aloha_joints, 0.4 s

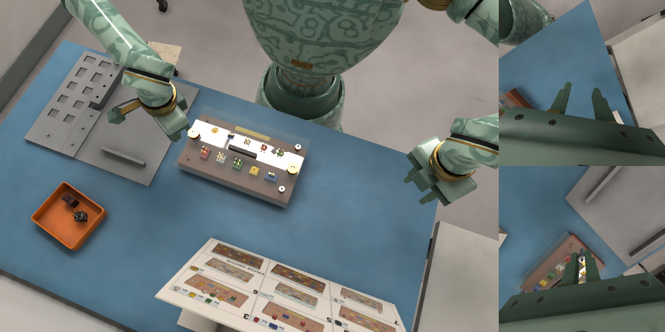R joints 116 44 -106 105 130 -99 123, 501 -211 948, 0 0 -100, -57 -82 1, 12. L joints 91 61 -70 110 135 -128 -130, 472 311 963, -1 0 -100, 69 72 -1, 40. Torso joints 256. Base. Camera 811 73 1671, -37 -13 -92, -31 95 -1
[1.589, 1.067, -1.227, 1.924, 2.356, -2.230, -2.272, 0.36, 2.032, 0.773, -1.849, 1.829, 2.264, -1.733, 2.154, 0.11, 0.256, 0.000, 0.000, 0.000]

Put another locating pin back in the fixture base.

[1.588, 1.068, -1.226, 1.924, 2.356, -2.229, -2.273, 0.36, 1.976, 0.686, -1.840, 1.757, 2.215, -1.684, 2.137, 0.00, 0.256, 0.000, 0.000, 0.000]
